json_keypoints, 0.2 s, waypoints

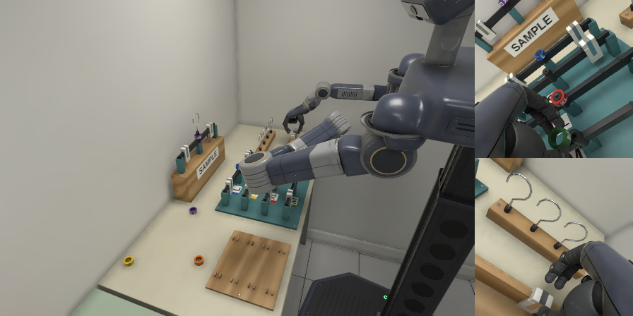R 508 -351 91, -1 0 -100, 98 20 -1, 29, tips 14 25 124, 23 69 125, 6 69 125, -10 40 66, -21 39 60. L 351 13 120, 0 -2 -100, -98 -20 1, 20, tips 14 -28 124, 24 -63 126, 6 -63 125, -10 -43 56, -22 -42 51. Base. Camera 66 819 698, 47 -71 -52, -84 -53 -3
{"right": {"points": [508.4, -351.4, 211.4, 483.6, -356.1, 91.6, 531.7, -346.5, 91.3], "thumb": [14.4, 24.9, 124.1], "index": [23.4, 69.0, 125.5], "middle": [5.7, 68.9, 124.8], "ring": [-10.1, 40.4, 66.0], "little": [-21.1, 39.4, 59.6]}, "left": {"points": [351.8, 15.4, 240.4, 331.7, 9.3, 120.6, 371.0, 17.3, 120.3], "thumb": [14.3, -27.7, 124.4], "index": [23.5, -62.8, 125.6], "middle": [5.7, -62.7, 125.0], "ring": [-10.3, -42.5, 56.1], "little": [-21.7, -41.6, 51.0]}, "base": [0.0, 0.0, 0.000]}

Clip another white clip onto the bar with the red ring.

{"right": {"points": [508.6, -352.2, 195.4, 487.5, -356.2, 75.6, 527.9, -347.8, 75.3], "thumb": [15.4, 28.9, 124.1], "index": [23.4, 64.0, 125.5], "middle": [6.7, 64.9, 124.8], "ring": [-10.1, 40.4, 65.5], "little": [-20.8, 39.5, 59.7]}, "left": {"points": [352.5, 5.8, 233.9, 341.1, -1.3, 114.0, 365.5, 3.7, 114.0], "thumb": [15.8, -48.6, 118.5], "index": [21.7, -50.1, 121.8], "middle": [5.7, -54.7, 122.0], "ring": [-10.7, -42.3, 55.7], "little": [-21.3, -41.5, 51.0]}}
